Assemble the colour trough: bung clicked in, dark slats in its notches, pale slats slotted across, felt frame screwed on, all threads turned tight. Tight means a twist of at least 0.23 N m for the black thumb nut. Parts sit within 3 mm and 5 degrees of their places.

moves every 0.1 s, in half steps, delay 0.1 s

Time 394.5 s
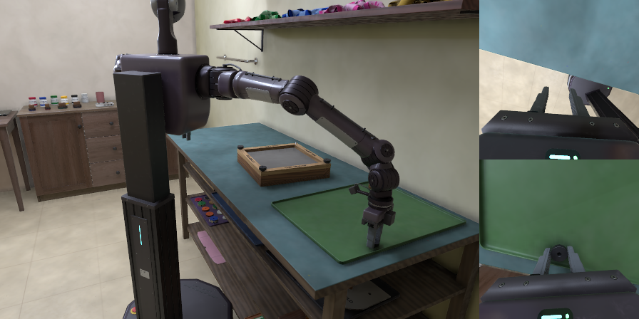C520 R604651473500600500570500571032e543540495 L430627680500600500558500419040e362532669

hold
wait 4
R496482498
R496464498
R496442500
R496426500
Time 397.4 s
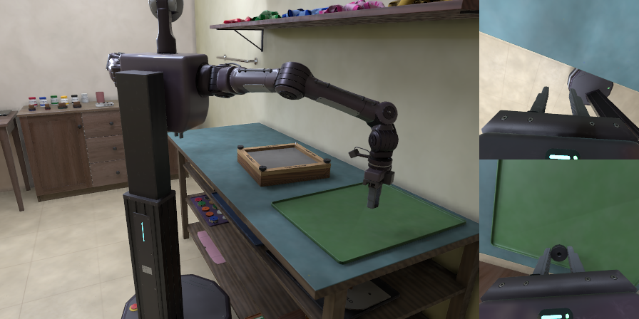C520 R609627500500600501563500577032e538529510 L415626689499600501566501425040e348531673

B533534555
B526527544
B516517528
R503504486 B505506511
hold
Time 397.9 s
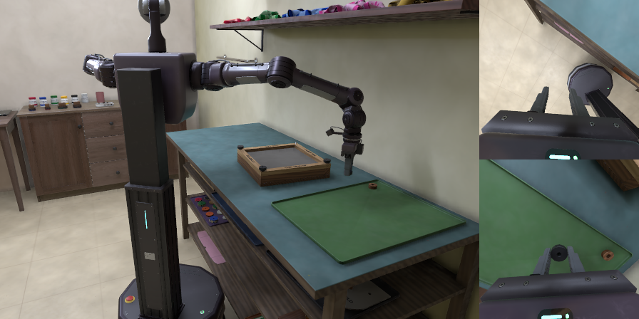C520 R607626558500600499548501588032e538530554 L381628708500600499579499438040e320531678

hold
hold
hold
hold
hold
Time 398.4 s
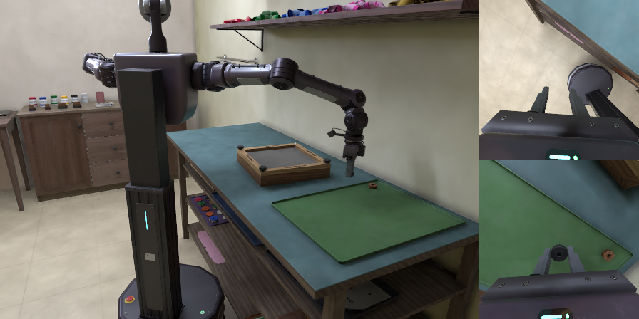C520 R608627556499600500548500588032e538530553 L383626706499600500579501438040e320531678

hold
hold
hold
R495498520500498500500
R487496543500494500500
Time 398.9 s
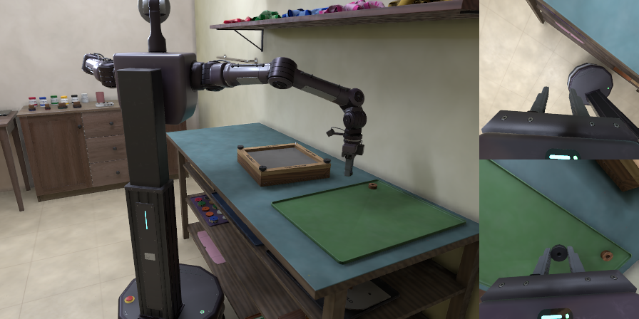C520 R608627556500600500548500588032e538530554 L382627706500600500579500438040e320531678

R480496567500480500500
R476498587500464500500
R478498597500448500500
R478498597502438500500
R478500595502432500500e513504521
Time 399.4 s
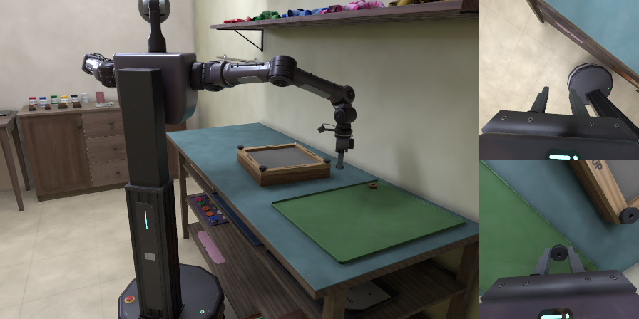C520 R604627574500600499529501596032e538528555 L382627707500600500579500439040e320531678

R478500595500432500500
R478498595500432500500
R476498595500432500500
R476498595502432500500
R476498595502432500500
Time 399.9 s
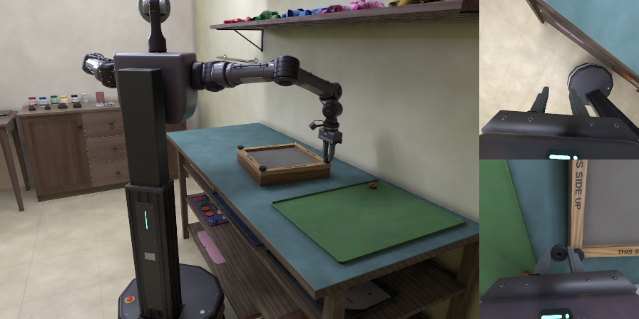C520 R598627603500600499458500591032e543529563 L382627707500600500579500438040e320531678

R478498593500432500500
R478498593500430498500
R476498593502432500500
R476496595502432500500
R478498595500432498500
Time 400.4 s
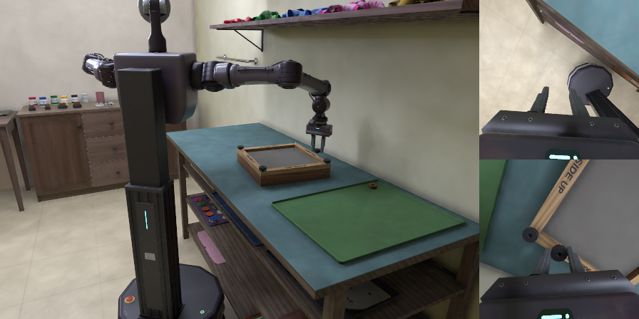C520 R592627630500600500411500546032e547534576 L382627707500600500579500438040e320531678

R478498593500432498500
R478498593500430500500
R478498595500430500500
R475498599500432500500e494520594
R473498598500436498500
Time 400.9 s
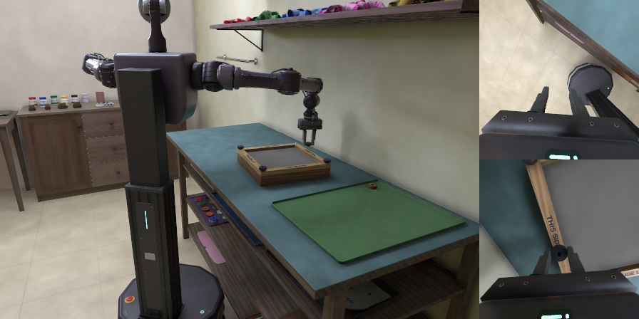C520 R586627657500600500402500481032e549543595 L382627707500600500579500438040e320531678

R475496599500452498500
R476502587500472500500e475500603
R484510563500486500500e475492580
R492512536e479498551
R495508514e486502529
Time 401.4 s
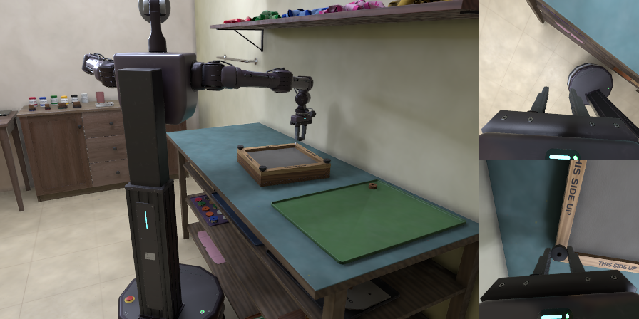C520 R581628681499600500416499446032e545544620 L382627707500600500579500438040e320531677

hold
hold
hold
hold
R492498501
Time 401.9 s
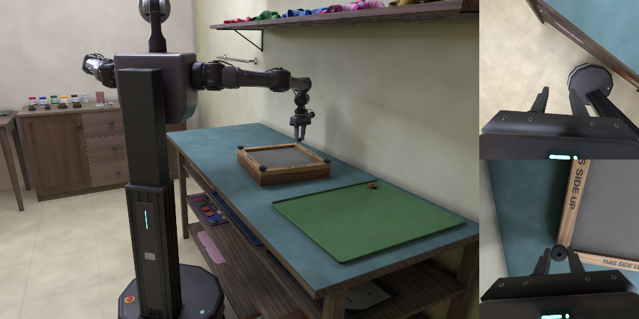C520 R581629684500600500416500445032e544544622 L382627707500600500579500438040e320531677

R490498503
R490498505
R490498505
R490500505
R488500505
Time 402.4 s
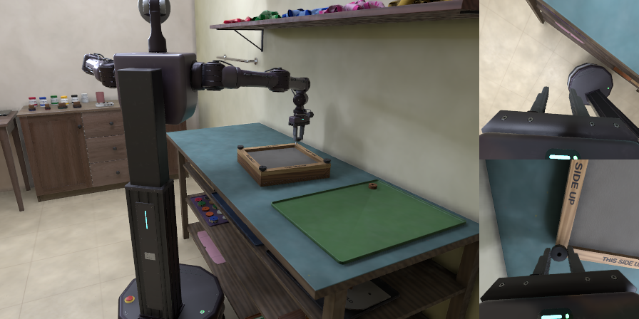C520 R579630685500600500416500445032e543544624 L382627707500600500579500438040e320531677

R490502505
R490502505e493496514
R490502505e493494514
R494504502e493498512
R496508498e493500512 Le504496506
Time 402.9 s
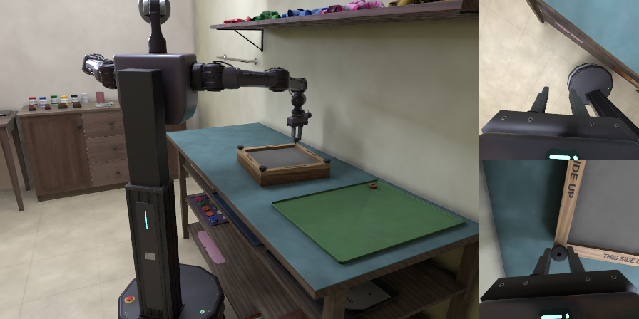C520 R577631688500600500416500445032e543544625 L382627707500600500579500438040e320532677

R496508496e493500510
R496508496e493500510
Re493504510
hold
hold
